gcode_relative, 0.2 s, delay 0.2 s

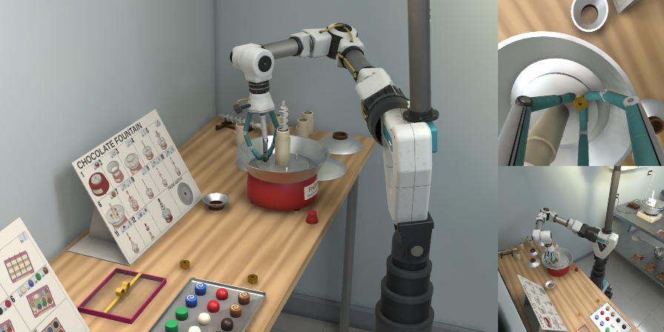R 385 -325 124, -8 4 -100, 9 -100 -4, 18, tips 0 -17 199, 14 5 199, -10 11 199. Base. Camera 481 1831 1078, -2 -91 -42, -100 2 0

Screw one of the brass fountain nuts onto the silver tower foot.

G91 G1 X0.1 Y-0.4 Z0.0 A0.0 B0.0 C-1.8 S2.6
M100 (thumb) 0.0 -1.6 0.7
M100 (index) 1.9 2.5 1.3
M100 (middle) 0.0 -1.2 -0.4
